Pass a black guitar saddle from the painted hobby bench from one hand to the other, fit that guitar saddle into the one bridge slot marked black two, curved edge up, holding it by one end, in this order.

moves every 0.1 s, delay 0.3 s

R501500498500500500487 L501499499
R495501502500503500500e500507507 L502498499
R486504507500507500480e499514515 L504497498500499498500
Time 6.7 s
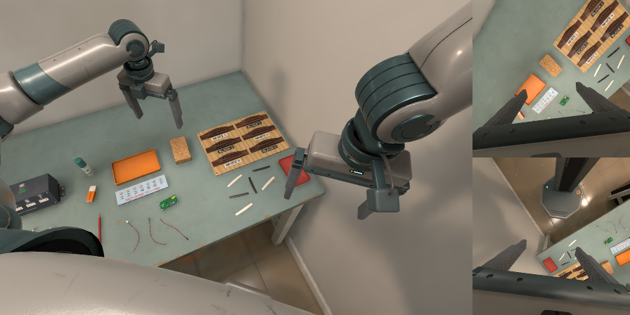C556 R539611300500600500405500530128e584472291 L437646384500600500595500470128e372585330

R474509515500512500500e499527526 L506495498501498497500
R465513524500516500488e490533533 L507495498501497496500
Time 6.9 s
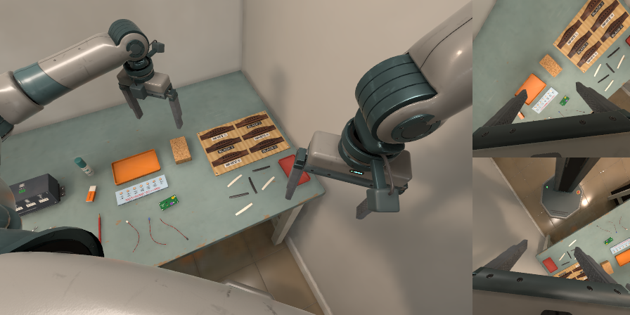C556 R539611300500600500405500530115e584472292 L437646384500600500595500470128e372585330

R461517530500519500500e478531533 L509494499501496495500
R461519535501521501487 L509493499501496494500
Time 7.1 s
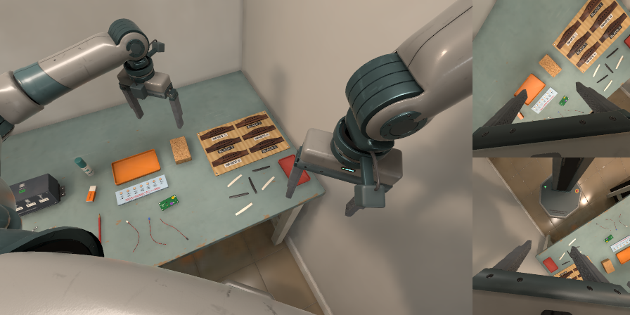C556 R536612302500600500406500535103e584474294 L438646385501600500596499471128e372585330

R463522536501522501500 L509492498501496494500
R467524538501522501487 L509491497501496494500
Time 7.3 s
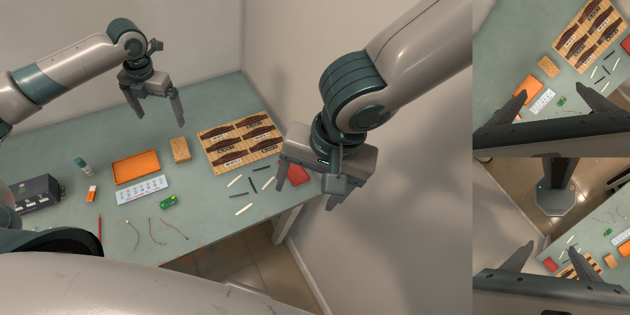C556 R529614307501600499411501545091e583479299 L439645384504600501596497473128e372585329

R471526539501522500500 L510491497501496494500
R475528541501522500488e484541526 L510492497501496495500
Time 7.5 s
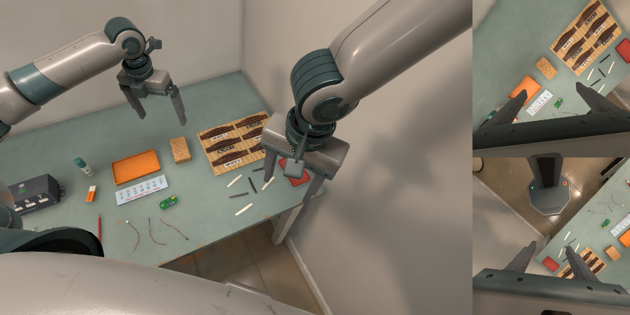C556 R522618313500600499418501557078e577484304 L441644384508600501597493475128e371585328

R478530541501522501500e491547526 L510492497500496495500
R482533541501523501487e498553525 L510492497500496494500
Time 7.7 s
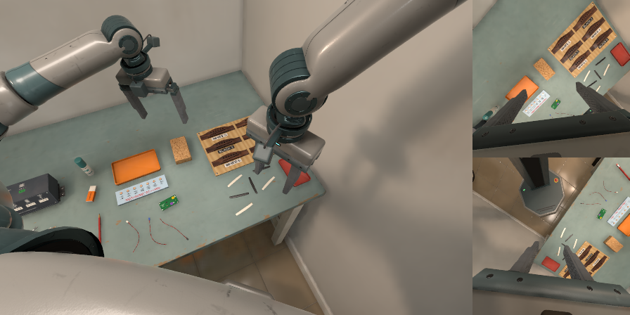C556 R516623320500600499426501568065e572489309 L442642384511599502597489477128e371585328

R486536540502524501500e497553522 L510491497501496494500
R490539539502526500488e500558520 L509491497501496494500
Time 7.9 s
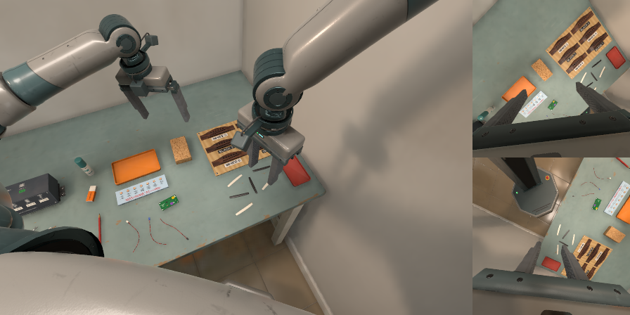C556 R511628328501600499437501577053e567495314 L444641384514599503597487480128e370585328

R494535532502524500500e499548515 L508491497501496495500
R498528523501519500500 L506493497
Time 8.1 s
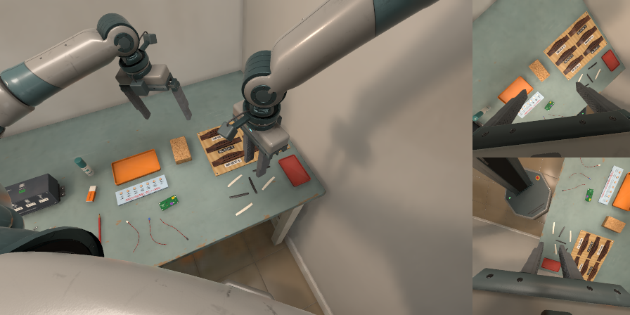C556 R508634336500600499449501586040e567504318 L446640383518598503597483482128e369585327

R500518513501512500500 L505496497500499498500
hold
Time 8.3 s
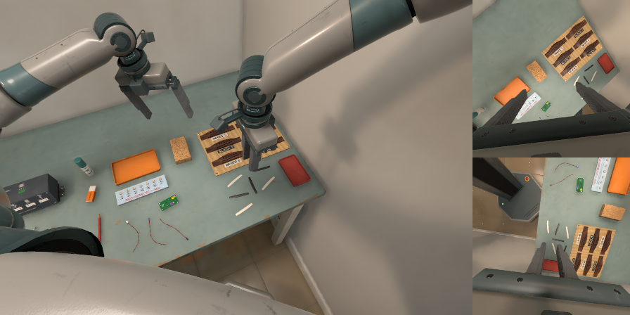C556 R506641343500600499463501593028e566514322 L447638383521598505597479485128e368585326

hold
hold
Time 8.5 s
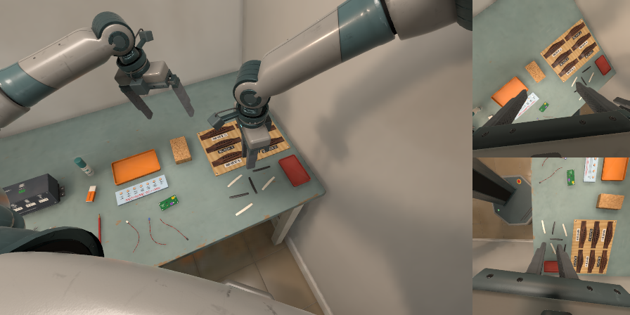C556 R506646347500600499474501597028e566522324 L448637383523597505597478486128e368585325

hold
hold
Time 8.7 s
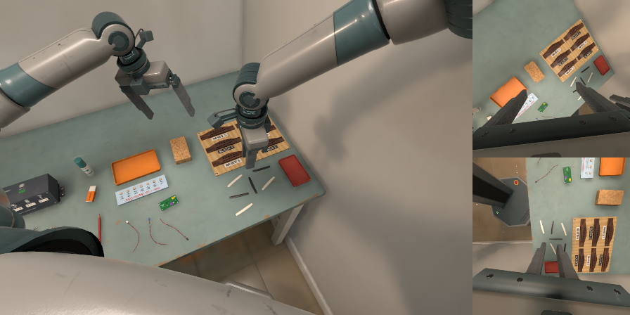C556 R506648347500600499477501597028e565524325 L449637383524597505596477486128e368585325

hold
R502498498 L501498498
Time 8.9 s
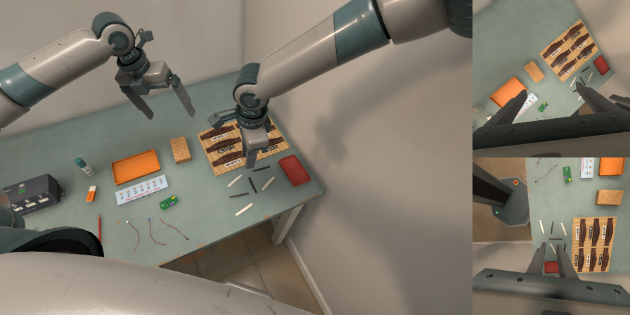C556 R506648348500600500477500597028e565524325 L449637383524597505596477486128e368585325

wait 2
R501499498 L501498498
hold
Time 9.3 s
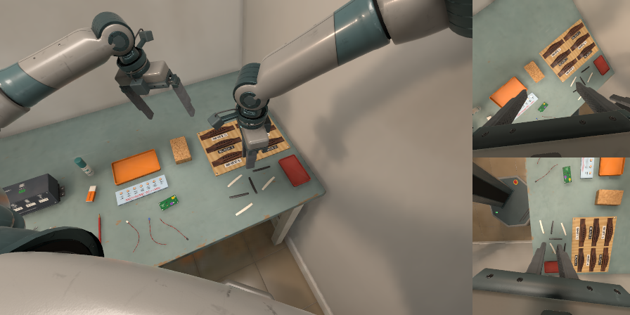C556 R506648347500600500477500597028e565524325 L449637383524597505596477486128e368585325

hold
hold
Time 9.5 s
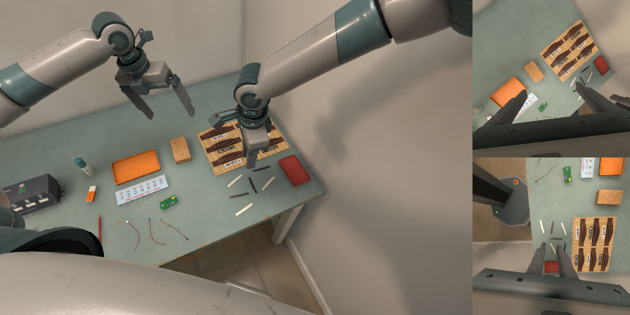C556 R506647347500600500477500597028e566523325 L449637382524597505596477486128e368585325

R501502499e500505500 L501502498e501504501
R501508498e500511500 L501507498e501509501
R501514498e500518501 L500514499e501516501
R501520498e500524501 L500520499e502522501
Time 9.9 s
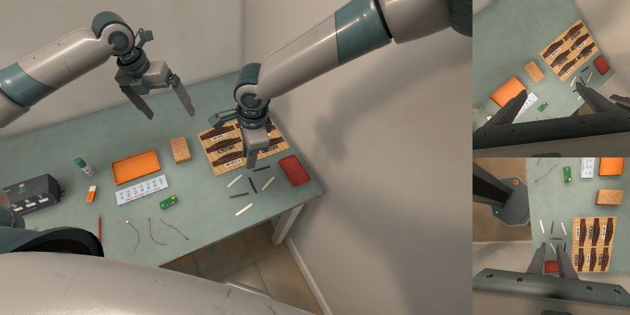C556 R506647347500600500477500597028e566523325 L449637382524597505596477486128e368585325

R500526499e500528501 L501526499e502526500
R500528499e499530501 L501528499e502527500
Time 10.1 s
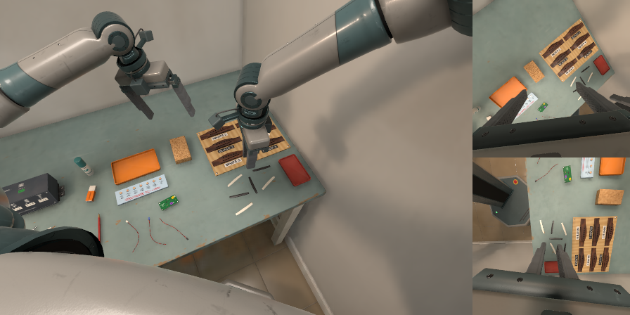C556 R506647347500600500477500597028e566523325 L449637382524597505596477486128e368584326

R500528499e499530501 L501527499e501527500
R501525499e500528501 L500525498e501526501
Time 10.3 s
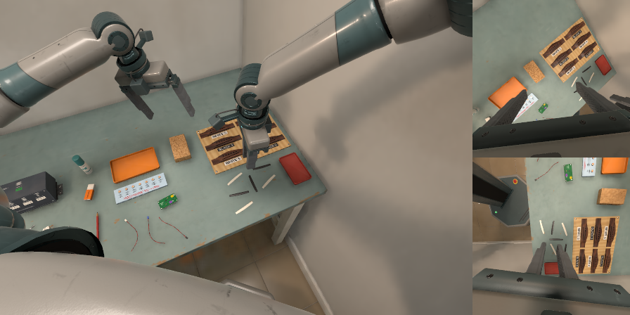C556 R506648347500600500477500597028e566523325 L448637383524597505596477486128e368585325

R501524498e501528500 L501523498e501526501
R501523498e501527500 L501523498e501526501
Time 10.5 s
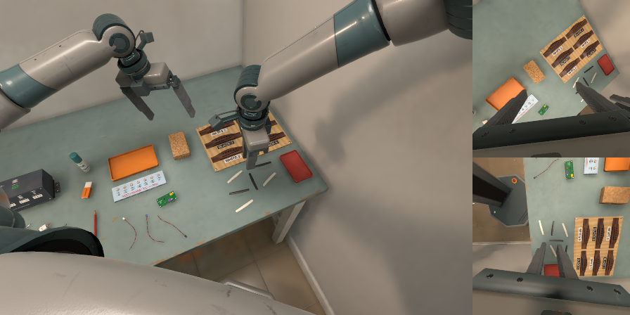C556 R506649347500600500477500597028e565524325 L449638382524597505596477486128e368585325

R501524498e500528500 L501524499e502527501
R501525499e500528501 L500524499e502527501
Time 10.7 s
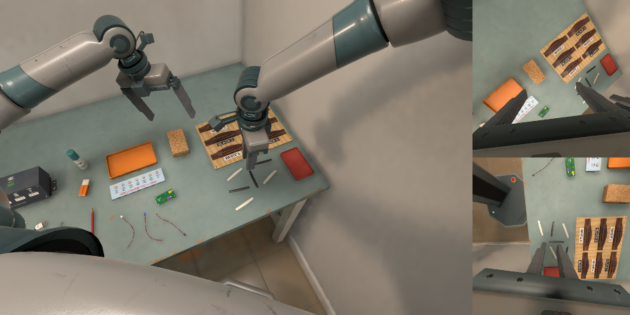C556 R506649347500600500477500597028e565525325 L449639382524597505596477486128e368585325

R501523499e500527501 L500523499e501526501
R500525499e500528501 L501524498e501526501
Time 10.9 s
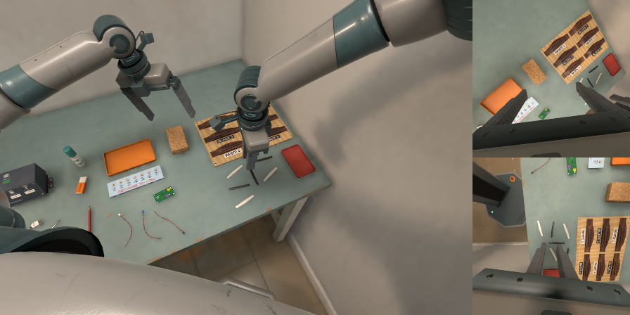C556 R506649347500600500477500597028e565525325 L449639382524597505596477486128e368585325

R500524498e500528501 L501524498e501526501
R500524498e500528501 L501524499e501526501
